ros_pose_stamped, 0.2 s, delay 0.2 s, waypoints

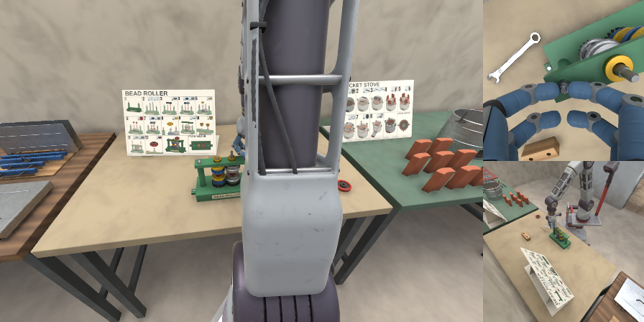R 570 -355 142, 0 0 -100, 93 36 0, 8, tips 18 -12 131, 18 13 131, -18 11 130, -18 -11 131. Head -56 37. Camera 283 118 530, 45 -66 -60, -82 -57 0
pose: {position: {x: 0.5700, y: -0.3550, z: 0.1420}, orientation: {x: -0.566, y: -0.824, z: 0.003, w: 0.000}}
gripper: {position: 0.0083}
thumb: {thumb_x: 0.0182, thumb_y: -0.0116, thumb_z: 0.1308}
index: {index_x: 0.0184, index_y: 0.0127, index_z: 0.1314}
middle: {middle_x: -0.0184, middle_y: 0.0111, middle_z: 0.1304}
ring: {ring_x: -0.0184, ring_y: -0.0111, ring_z: 0.1306}
head: {pan: -0.969, tilt: 0.646}

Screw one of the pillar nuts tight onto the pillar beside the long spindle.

pose: {position: {x: 0.5701, y: -0.3557, z: 0.1416}, orientation: {x: -0.570, y: -0.822, z: 0.003, w: -0.002}}
thumb: {thumb_x: 0.0182, thumb_y: -0.0117, thumb_z: 0.1299}
index: {index_x: 0.0184, index_y: 0.0105, index_z: 0.1298}
middle: {middle_x: -0.0184, middle_y: 0.0084, middle_z: 0.1295}
ring: {ring_x: -0.0184, ring_y: -0.0072, ring_z: 0.1297}
head: {pan: -0.966, tilt: 0.646}
